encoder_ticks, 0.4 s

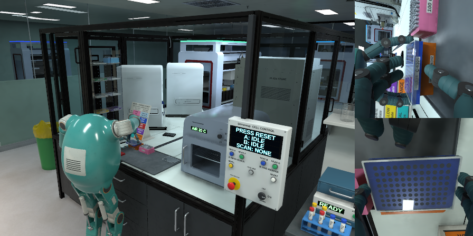R joints 90 5 -69 28 79 -84 -30, 573 29 70, 0 0 -100, 33 94 0, 124, tips 0 -72 145, 12 69 147, -12 69 146. L joints 22 37 -40 112 7 -23 36, 490 43 76, 75 -62 -24, -24 9 -97, 30, tips 0 24 145, 12 -23 147, -12 -23 147. Torso joints 486. Base. Camera -1442 -1201 938, 90 35 -26, 37 -93 1
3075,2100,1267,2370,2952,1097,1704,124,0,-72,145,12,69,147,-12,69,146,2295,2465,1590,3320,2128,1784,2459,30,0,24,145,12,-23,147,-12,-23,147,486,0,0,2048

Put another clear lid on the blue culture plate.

3080,2112,1272,2389,2953,1088,1713,126,0,-77,145,12,75,146,-12,74,146,2295,2465,1590,3321,2127,1783,2459,30,0,24,145,12,-23,147,-12,-23,147,486,0,0,2048
